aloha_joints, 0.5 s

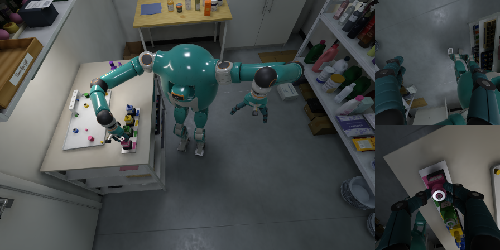R joints 72 65 -45 99 85 -101 136, 488 -268 957, 0 1 -100, 3 -100 -1, 19, tips 0 -17 144, 12 18 146, -12 19 146. L joints 108 108 -58 113 -57 114 -51, 308 388 1193, 0 0 -100, 0 -100 0, 126, tips 0 75 145, 12 -74 147, -12 -74 147. Torso joints 465. Base. Camera 818 279 1874, -49 -19 -85, -28 96 -5
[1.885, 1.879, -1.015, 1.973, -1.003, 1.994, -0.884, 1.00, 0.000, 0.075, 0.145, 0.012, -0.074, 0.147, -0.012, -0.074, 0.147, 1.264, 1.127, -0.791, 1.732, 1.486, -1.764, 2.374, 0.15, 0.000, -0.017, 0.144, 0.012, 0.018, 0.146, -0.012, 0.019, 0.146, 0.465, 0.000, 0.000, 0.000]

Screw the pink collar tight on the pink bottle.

[1.885, 1.879, -1.015, 1.973, -1.004, 1.994, -0.885, 1.00, 0.000, 0.075, 0.145, 0.012, -0.074, 0.147, -0.012, -0.074, 0.147, 1.250, 1.114, -0.767, 1.729, 1.473, -1.781, 2.938, 0.03, 0.000, 0.013, 0.128, 0.012, -0.007, 0.135, -0.012, -0.006, 0.135, 0.465, 0.000, 0.000, 0.000]
